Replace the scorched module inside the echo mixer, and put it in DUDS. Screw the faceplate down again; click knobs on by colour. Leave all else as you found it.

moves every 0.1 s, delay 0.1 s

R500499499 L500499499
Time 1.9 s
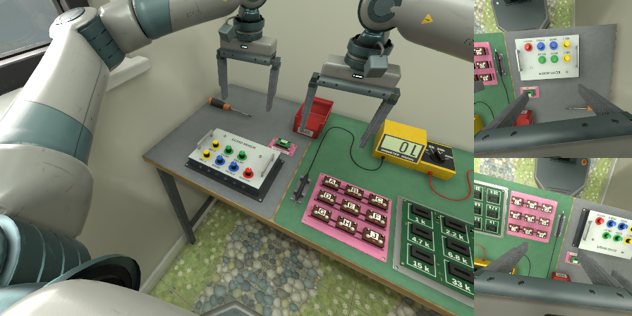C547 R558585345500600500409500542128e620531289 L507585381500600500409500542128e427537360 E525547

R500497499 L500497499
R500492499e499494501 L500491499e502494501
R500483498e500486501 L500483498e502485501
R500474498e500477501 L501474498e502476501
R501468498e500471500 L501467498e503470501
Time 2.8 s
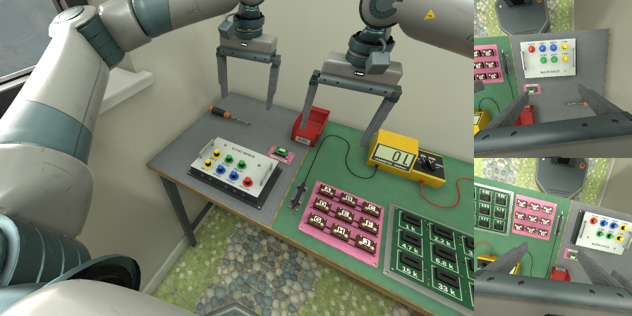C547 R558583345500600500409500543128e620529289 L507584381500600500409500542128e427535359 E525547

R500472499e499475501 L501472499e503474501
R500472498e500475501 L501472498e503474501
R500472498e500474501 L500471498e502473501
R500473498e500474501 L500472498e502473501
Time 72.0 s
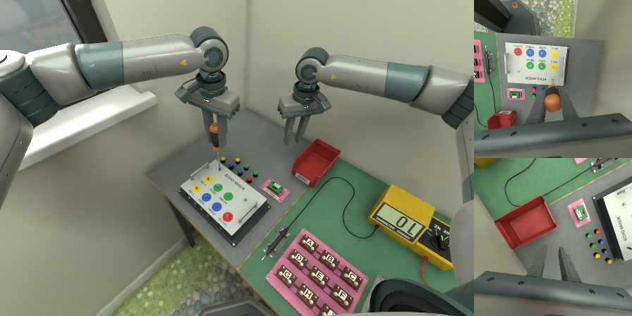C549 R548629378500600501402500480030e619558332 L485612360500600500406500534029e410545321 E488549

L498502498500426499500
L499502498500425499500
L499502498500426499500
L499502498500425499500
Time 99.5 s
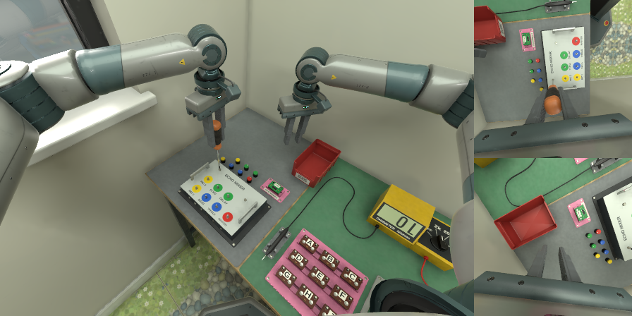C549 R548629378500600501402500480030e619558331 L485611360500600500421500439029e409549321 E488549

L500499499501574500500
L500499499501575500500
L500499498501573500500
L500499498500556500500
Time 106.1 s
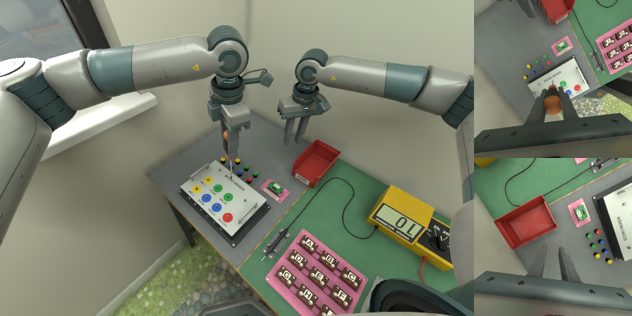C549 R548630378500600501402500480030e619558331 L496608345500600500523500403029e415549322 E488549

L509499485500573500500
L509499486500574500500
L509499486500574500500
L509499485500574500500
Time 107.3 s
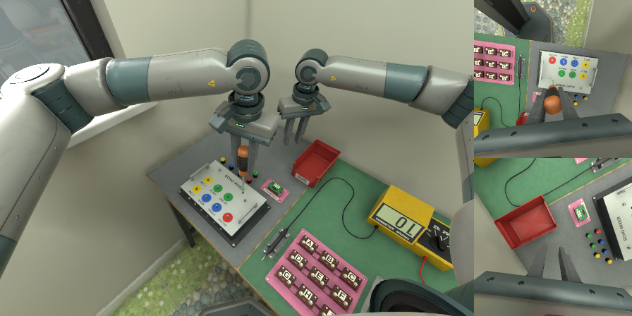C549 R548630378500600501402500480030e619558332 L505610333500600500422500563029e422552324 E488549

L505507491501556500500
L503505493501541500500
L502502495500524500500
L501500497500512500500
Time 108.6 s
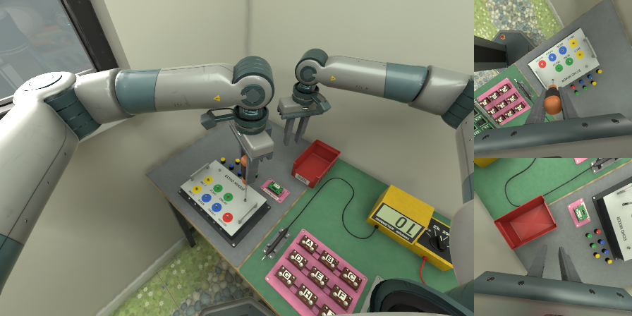C549 R548630378500600501402500480030e619558332 L507615331500600500449500586029e423555324 E488549

L499504499499426500500
L499504499499424500500
L498504499499424499500
L498504498500425499500
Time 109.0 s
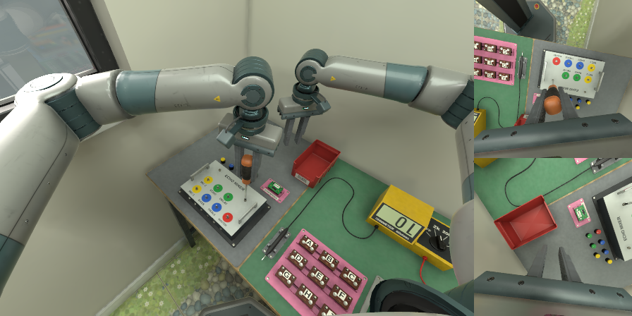C549 R548630378500600501402500480030e619558332 L507615331500600500402500521029e423556324 E488549

L498504498500426499500
L499504498500426500500
L499504498499426499500
L499504498499426499500
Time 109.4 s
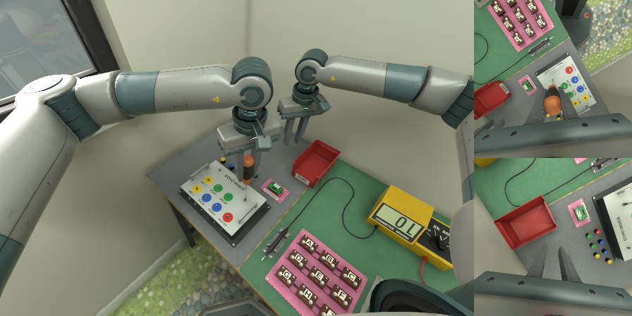C549 R548630378500600501402500480030e619558332 L507615331500600500418500443029e423556324 E488549

L499503498500426499500
L499503497500426499500
L499503497500426499500
L500503497500425499500
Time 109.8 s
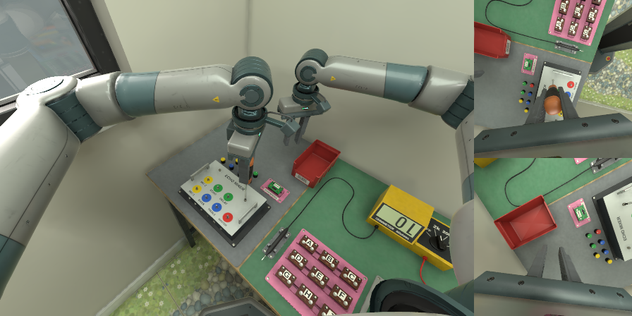C549 R548630378500600501402500480030e619558332 L506615331500600500486500401029e423557324 E488549

L500503498500425499500
L500503498500426499500
L500503498500426499500
L501503498500426499500
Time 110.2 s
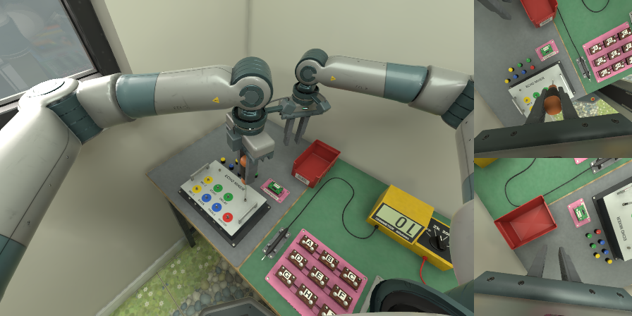C549 R548630378500600501402500480030e619558332 L506615330500600500564500423029e423558324 E488549

L501503498500426499500
L501503499500426500500
L501503499500426499500
L501503499500425499500
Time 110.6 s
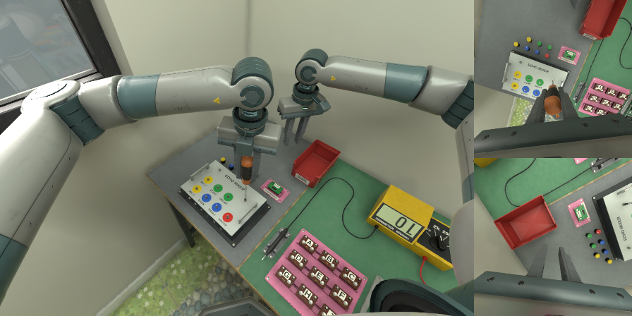C549 R548630378500600501402500480030e619558332 L507615330500600500600500494029e423559324 E488549

L500503499500424499500
L500503499500429500500
L500503499500449500500
hold
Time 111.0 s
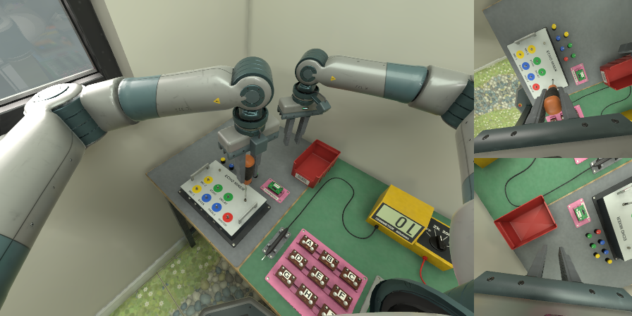C549 R548630378500600501402500480030e619558332 L507615330500600500576500565029e424560324 E488549

hold
hold
hold
L499502499500499499500
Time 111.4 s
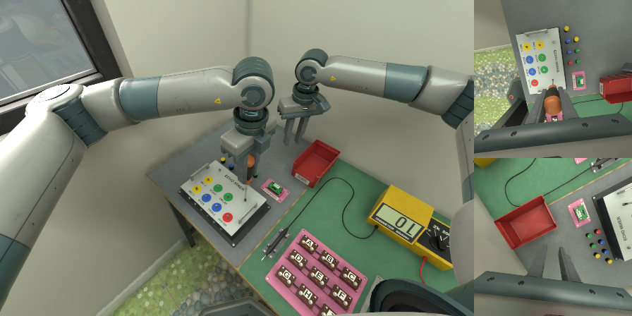C549 R548630378500600501402500480030e619558332 L507615330500600500569500572029e424561324 E488549

L499498499
L499493498500503500500e499489501
L499492498501523500500e498482501
L499493498501545500500e498482501
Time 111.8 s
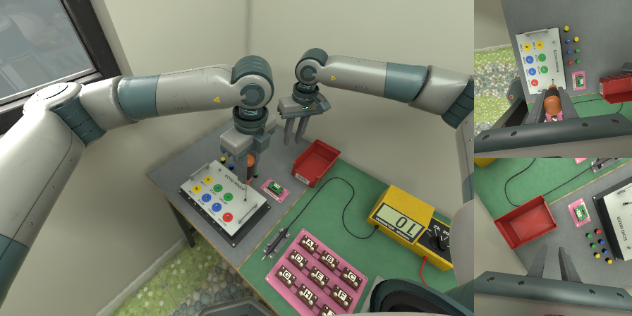C549 R548629378500600501402500480030e619558331 L507613330500600500573500568029e423557324 E488549

L499496498500563500500
L498498498500570500500
L498499499500573500500
L498499499500574499500
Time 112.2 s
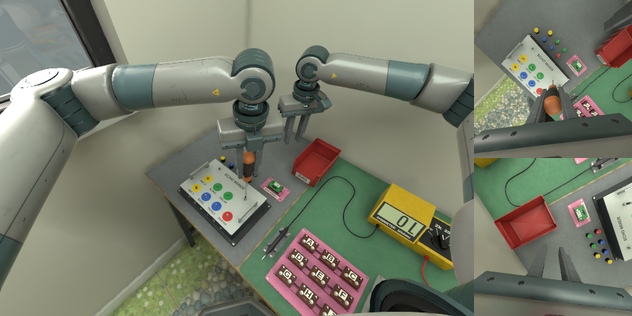C549 R548628378500600501402500480030e619557332 L507611330500600500600500502029e423553324 E488549

L498499499500574500500
L498499499501574500500
L498499499501574500500
L498499499500575500500
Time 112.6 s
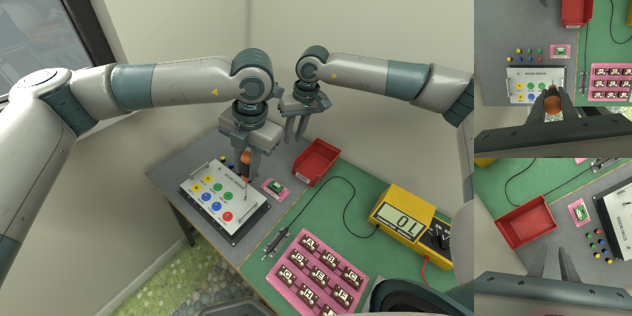C549 R548628378500600501402500480030e619557332 L506611330500600500569500427029e422553324 E488549

L499499499500574500500
L499499500500574500500
L499499500500574500500
L499499500500575500500
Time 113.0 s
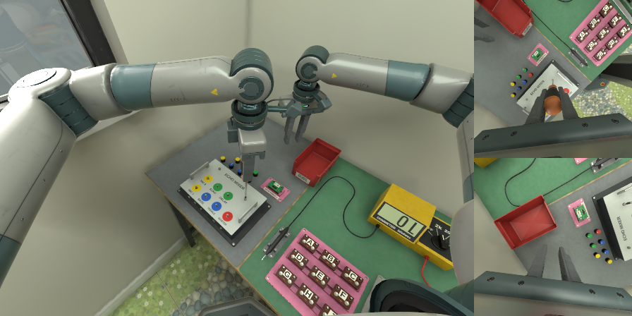C549 R548628378500600501402500480030e619557332 L506611330500600500492500400029e422553324 E488549

L499499500500575500500
L500499500500575500500
L500499499500574500500
L501499499500574500500
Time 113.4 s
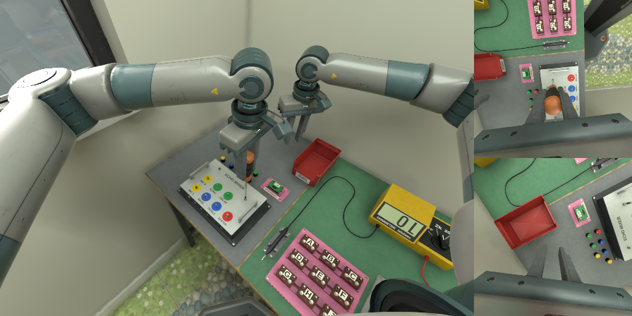C549 R548628378500600501402500480030e619557332 L506611331500600500421500439029e423553324 E488549

L500499499500574500500
L500499499500574499500
L500499499501574499500
L500499499501575499500
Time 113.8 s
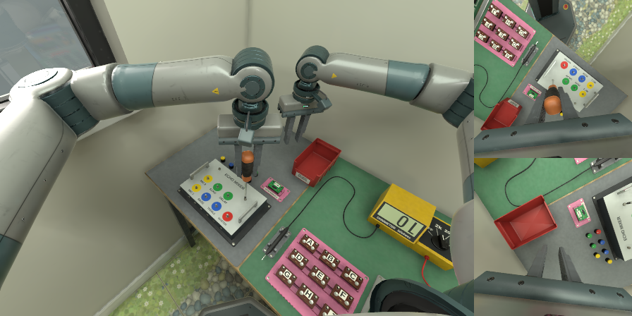C549 R548628378500600501402500480030e619557332 L507611331500600500401500517029e422554324 E488549

L501499498501572500500
L500499498500554500500
L500499498500531501500
hold
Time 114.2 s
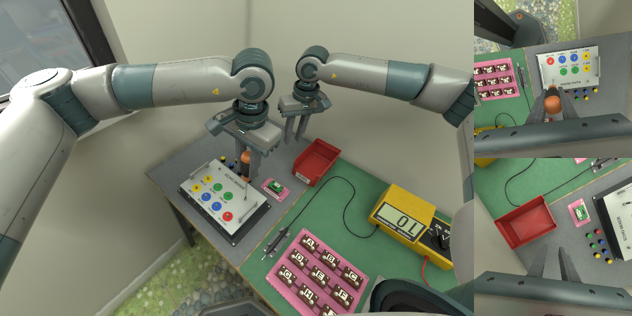C549 R548628378500600501402500480030e619557332 L507611331500600500432500574029e423553324 E488549

hold
hold
hold
L500504499501500499500
L500508500501497499500
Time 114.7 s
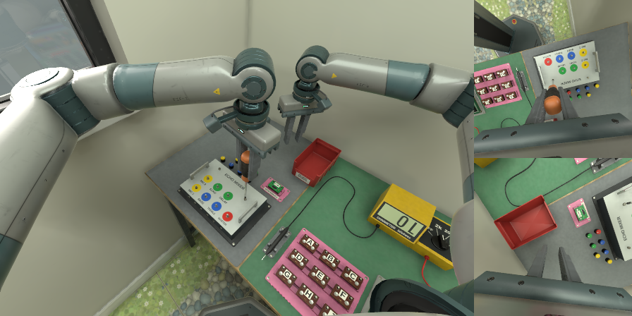C549 R548628378500600501402500480030e619557332 L507611331500600500435500576029e423553324 E488549

L499509500500477499500
L499505500500455499500
L498503500500437499500
L498503499500429499500
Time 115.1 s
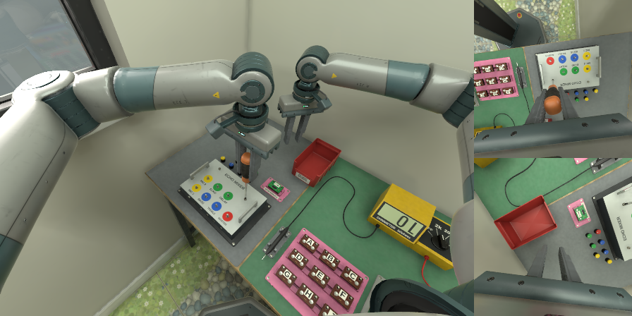C549 R548628378500600501402500480030e619557332 L507613331500600500416500554029e423555324 E488549

L498503499499426499500
L498503499499425499500
L498503499499425499500
L499503498500425499500
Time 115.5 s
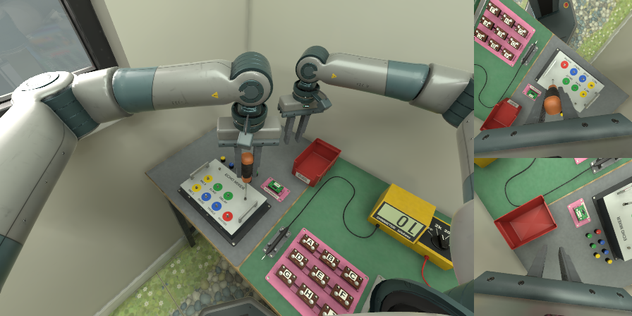C549 R548628378500600501402500480030e619557332 L506613331500600500403500476029e422555324 E488549

L499503498500425500500
L499503497500425499500
L499503497500425499500
L499503497500425499500
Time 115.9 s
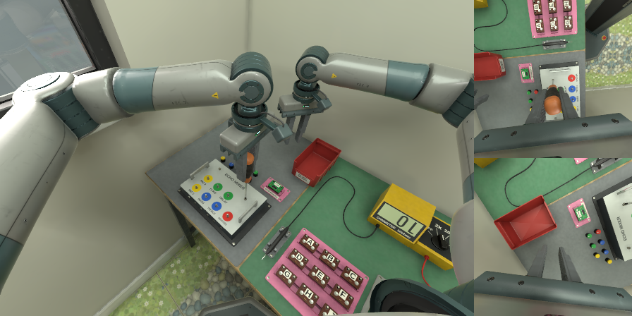C549 R548628378500600501402500480030e619557332 L506613331500600500452500412029e422555324 E488549

L500503498499425499500
L500503498499425499500e498510499
L500503497500425499500
L501503497500425499500
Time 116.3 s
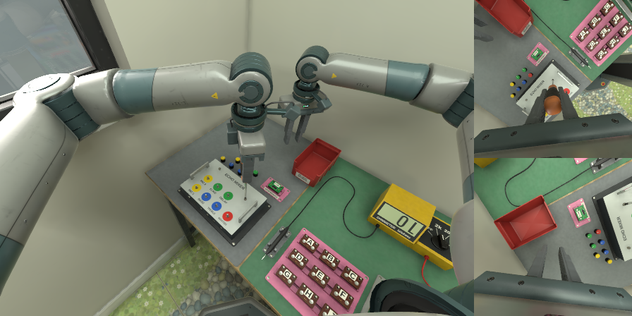C549 R548628378500600501402500480030e619557332 L506613330500600500533500406029e422557324 E488549

L501503497500425499500
L501503498500425499500
L501503499500425499500
L501503499500425499500
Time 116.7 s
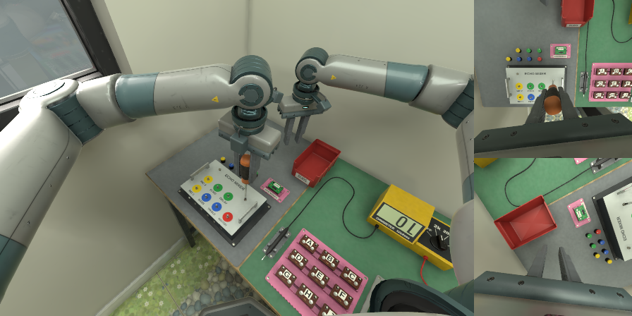C549 R548629378500600501402500480030e619558332 L506614330500600500592500461029e423559324 E488549

L501503499500425499500
L501503499500425499500
L501502500500427499500
L501498500500446499500
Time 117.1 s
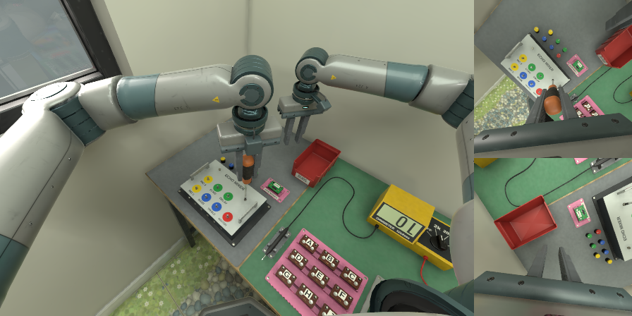C549 R548629378500600501402500480030e619558332 L507614330500600500591500542029e423560324 E488549

L501493500500471500500e501490501
L500492499501508500500e499482501
L499492498501539500500e498483501
L498496497501560500500e497490500
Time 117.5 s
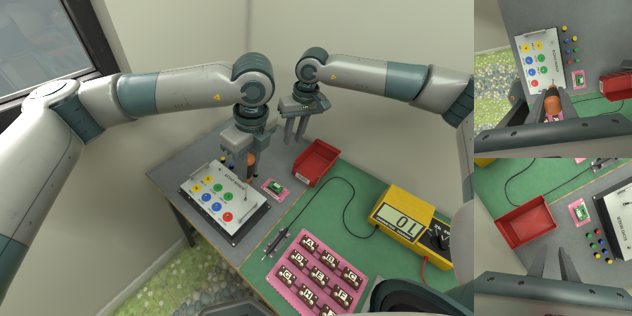C549 R548629378500600501402500480030e619558331 L507612330500600500577500564029e423556324 E488549

L498498497500569500500
L498498499500572500500
L498499499500574500500
L498499499501574500500
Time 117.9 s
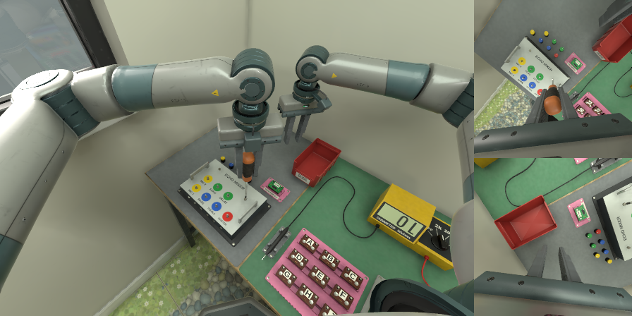C549 R548628378500600501402500480030e619557332 L507611330500600500600500493029e423554324 E488549

L498499499501574500500
L498499499501574500500
L498499500500574500500
L498499500500575500500
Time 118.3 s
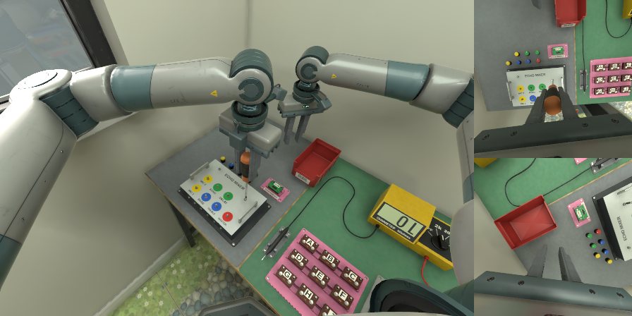C549 R548628378500600501402500480030e619557332 L506611330500600501562500422029e422554324 E488549

L498499501500575500500
L499499500501575500500
L499499500501574500500
L500499500501574500500
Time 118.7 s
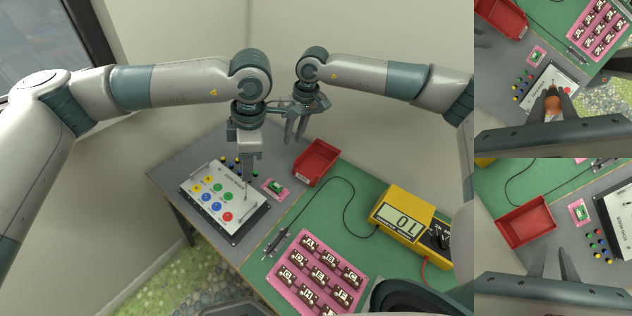C549 R548628378500600501402500480030e619557332 L506611330501600500483500401029e422554324 E488549

L500499500501574500500
L500499500501574500500
L500499499501574500500
L500499499501575500500
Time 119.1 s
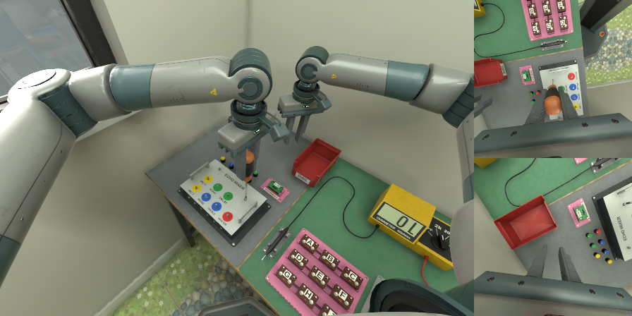C549 R548628378500600501402500480030e619557332 L506611331501600500416501446029e422554324 E488549

L501499499501575501500
L501499499501575501500
L501499499501574501500
L501499498500573500500
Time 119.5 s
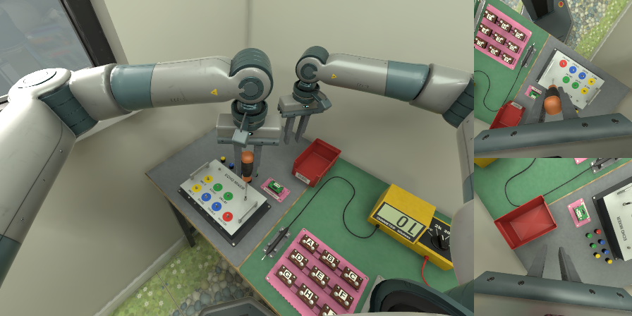C549 R548628378500600501402500480030e619557332 L507611331501600501403500526029e423553324 E488549

L500499498500555500500
L500499498500533500500
hold
hold
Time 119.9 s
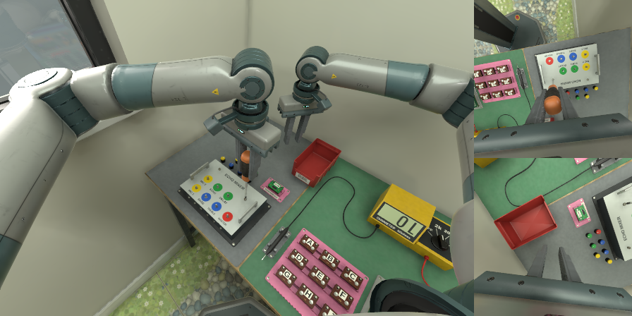C549 R548628378500600501402500480030e619557332 L507611331501600500433500574029e423553324 E488549

hold
hold
L499504499
L499509499500497500500
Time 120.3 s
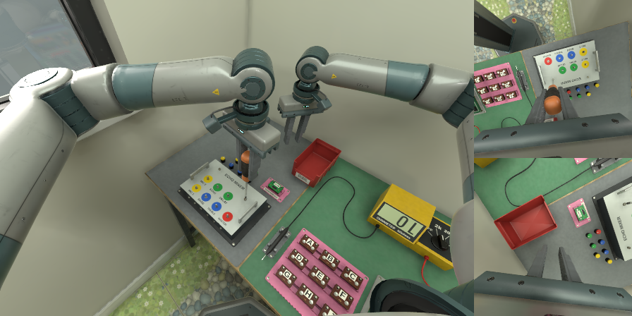C549 R548628378500600501402500480030e619557332 L507612331501600500435500576029e423553324 E488549

L499509499500478500500
L498505500500455500500
L498503500500437500500
L498503500500429500500
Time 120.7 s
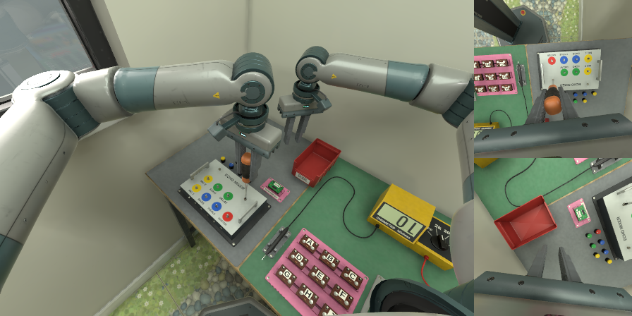C549 R548628378500600501402500480030e619558332 L507613331500600500411500546029e423555324 E488549

L497503499500426500500
L497503499500425500500
L497503498500425500500
L497503498500425500500
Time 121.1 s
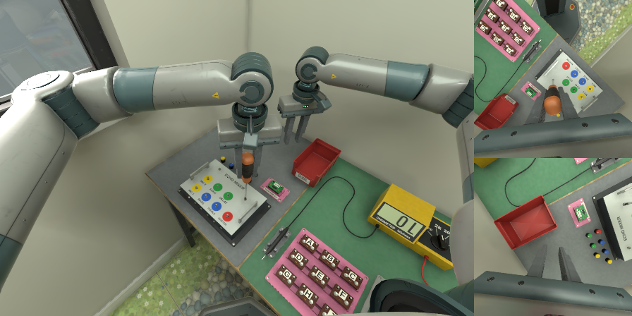C549 R548628378500600501402500480030e619558332 L506613331500600500406500466029e422555324 E488549

L498503498500425500500
L498503498500425499500
L498503497500425499500
L498503497500425499500
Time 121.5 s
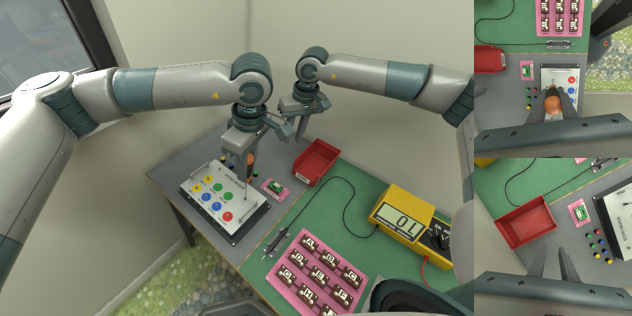C549 R548628378500600501402500480030e619558332 L506613331500600500461500408029e422555324 E488549

L499503497500425499500e499511499
L500503497499425499500
L500503497500425499500
L500503497500425499500
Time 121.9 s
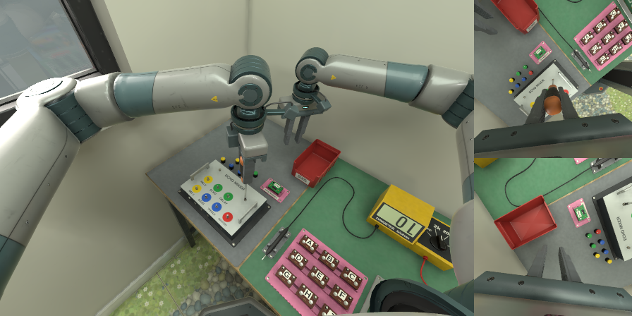C549 R548629378500600501402500480030e619558332 L506614330500600500542500409029e422558324 E488549

L501503498500425499500
L501503498500425499500
L501503499500425499500
L501503499500425499500
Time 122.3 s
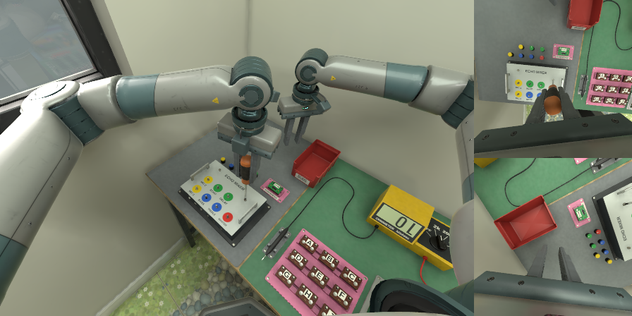C549 R548630378500600501402500480030e619558332 L506614330500600500596500470029e423559324 E488549

L501503499500425499500
L501503500500424499500
L501502500500427500500
L501498500500446500500e502497501
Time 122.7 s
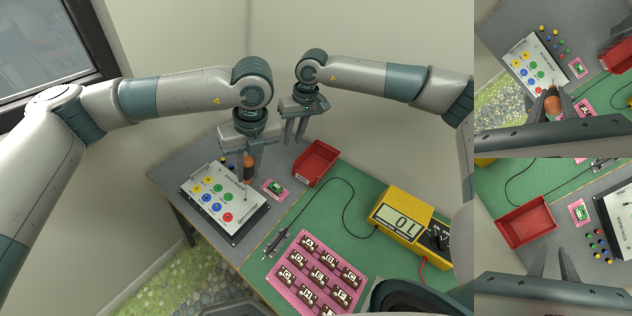C549 R548630378500600501402500480030e619558332 L507614330500600500586500551029e424561324 E488549

L500493499500471500500e499486501
L499492499501507500500e497478501
L498492498501539499500e496483500
L498496497501560500500e498490500
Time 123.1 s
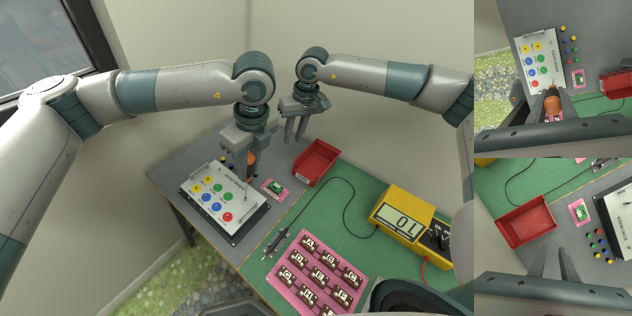C549 R548629378500600501402500480030e619558332 L507612330500600500581500558029e423555324 E488549

L498498498500570500500
L498499499500573500500
L498499499500574500500
L497499499500574500500
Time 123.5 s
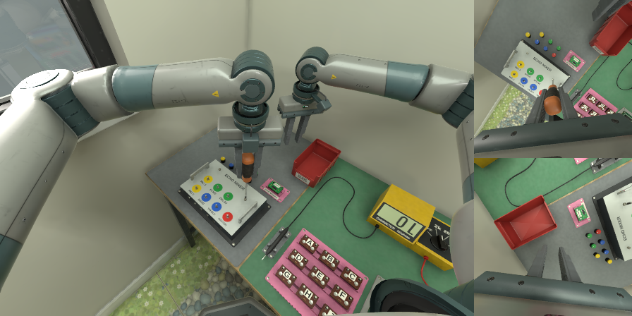C549 R548629378500600501402500480030e619558332 L507612330500600500598500482029e423554324 E488549

L497499499501574500500
L498499500500574500500
L498499500500574500500
L499499500500574500500
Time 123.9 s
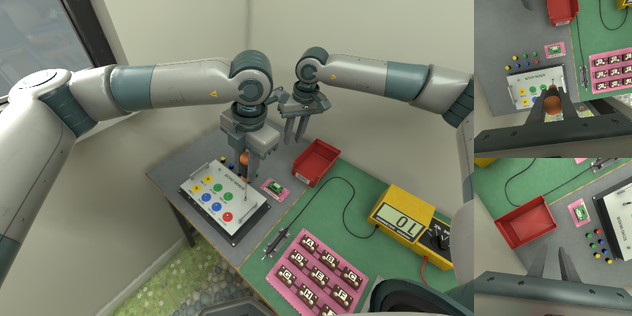C549 R548629378500600501402500480030e619558332 L506612330500600500553500415029e422554324 E488549

L499499500500574500500
L499499500501574500500
L499499500501574500500
L500499500500575500500
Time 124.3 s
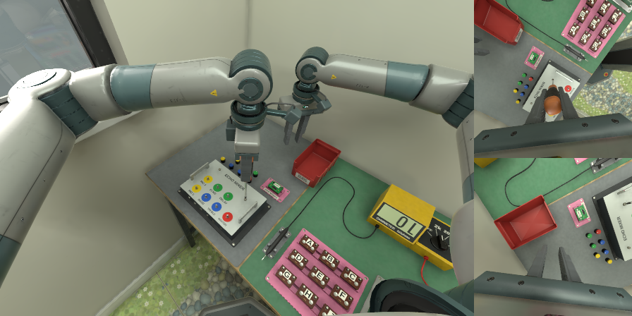C549 R548629378500600501402500480030e619558332 L506612330500600500474500404029e422554324 E488549

L500499500500575500500
L501499500500575500500
L501499500500574500500
L501498500501574500500
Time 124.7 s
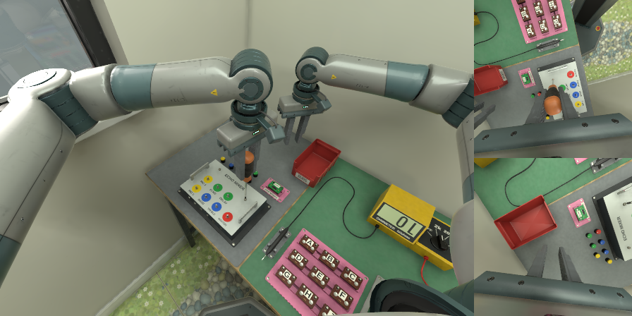C549 R548629378500600501402500480030e619558332 L506612331500600500411500455029e422554324 E488549

L501498499501574500500
L501499499501574500500
L501499498500575500500
L500499498500573501500
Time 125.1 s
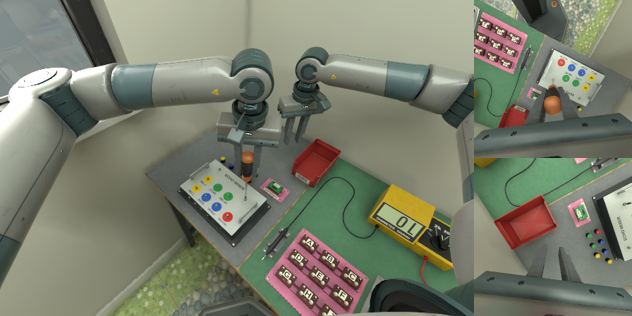C549 R548629378500600501402500480030e619558332 L507612331500600500407500536029e423553324 E488549

L500499498500556500500
L500499498501533500500
hold
hold
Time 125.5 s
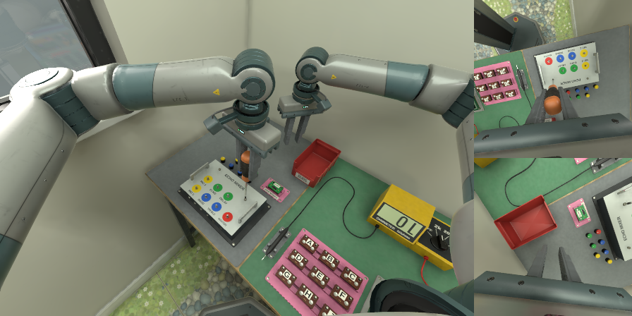C549 R548629378500600501402500480030e619558332 L507612331500600500434500575029e423553324 E488549

hold
hold
L499504499
L499509499499497500500
L499509499499477500500
